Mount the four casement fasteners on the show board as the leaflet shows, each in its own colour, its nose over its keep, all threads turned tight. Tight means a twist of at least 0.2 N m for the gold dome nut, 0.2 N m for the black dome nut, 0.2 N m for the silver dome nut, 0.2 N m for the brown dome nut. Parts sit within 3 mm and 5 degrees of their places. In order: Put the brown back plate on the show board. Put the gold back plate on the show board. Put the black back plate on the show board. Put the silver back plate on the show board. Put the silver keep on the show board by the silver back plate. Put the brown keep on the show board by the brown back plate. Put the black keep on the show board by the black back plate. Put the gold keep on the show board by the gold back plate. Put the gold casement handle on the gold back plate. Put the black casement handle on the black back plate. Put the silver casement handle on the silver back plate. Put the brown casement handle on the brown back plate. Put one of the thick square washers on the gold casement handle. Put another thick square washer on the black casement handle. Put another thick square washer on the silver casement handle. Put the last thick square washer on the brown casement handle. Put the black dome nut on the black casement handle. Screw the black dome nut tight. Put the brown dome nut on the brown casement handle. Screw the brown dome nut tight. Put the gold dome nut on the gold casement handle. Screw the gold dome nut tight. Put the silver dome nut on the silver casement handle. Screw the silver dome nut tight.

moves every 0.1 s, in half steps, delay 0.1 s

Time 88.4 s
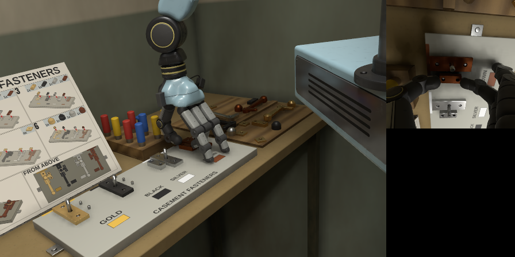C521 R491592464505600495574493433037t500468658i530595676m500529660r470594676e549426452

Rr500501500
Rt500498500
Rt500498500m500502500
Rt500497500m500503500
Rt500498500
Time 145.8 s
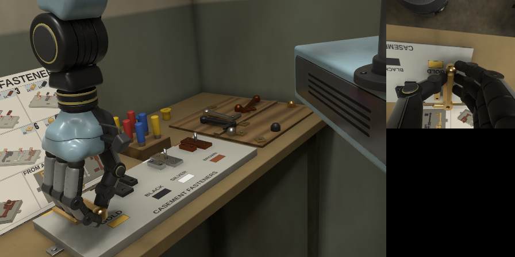C521 R452582387491600501436495424010t500482675i530516678m500515678r470514678e507412363

R500510498
R502512500
R502512500
R502510500
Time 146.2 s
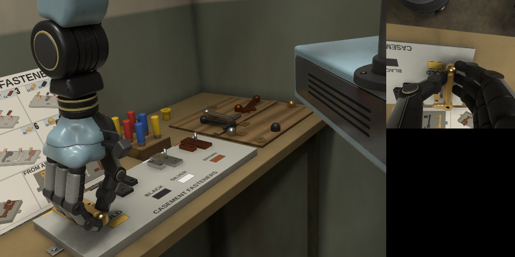C521 R452585388491600501436495423010t500482675i530516678m500515678r470514677e506413364

R502510498
R502510500
R502510498
R502510498
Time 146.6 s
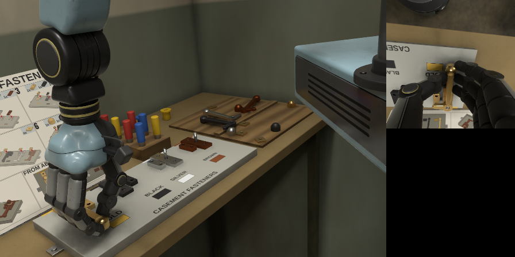C521 R452587388491600501436495423010t500482675i530516678m500515678r470514677e505415365

R502510500
R502508500
hold
R502498500
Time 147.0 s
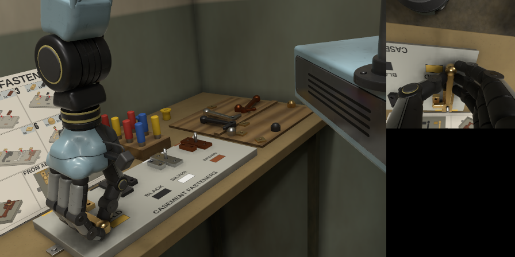C521 R452589387491600501436495423010t500482675i530516677m500515678r470514678e504416365

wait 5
R500500498t500515494i500491497m500488495r500491496
Rt500505498i500497499m500496499r500497499
Rt500499500i500501500m500501500r500501500
R502500500
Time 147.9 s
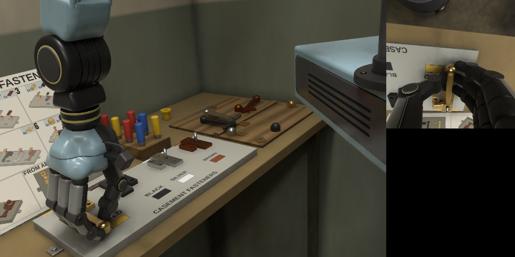C521 R452589387491600501436495423012t500481676i530517677m500516678r470514678e504416365

Ri500501500m500501500r500501500
Rt500499500i500501500m500501500r500501500
Rt500497500i500503500m500503500r500503500
Rt500496500i500503500r500503500
Ri500503500
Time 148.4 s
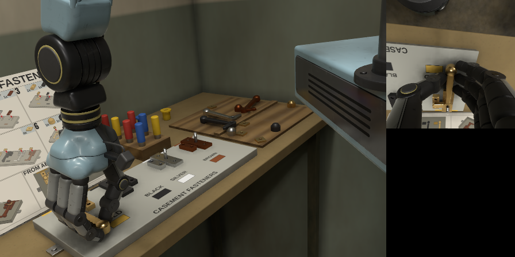C521 R452589387491600501436495423018t500478675i530520678m500519678r470518678e504416365

Rt500497500i500501500
R500496500t500497500
R500476500t500493500i500504500m500506500r500506500
R504454504t500493500i500506500m500507500r500508500
R514438527t500496500r500507500
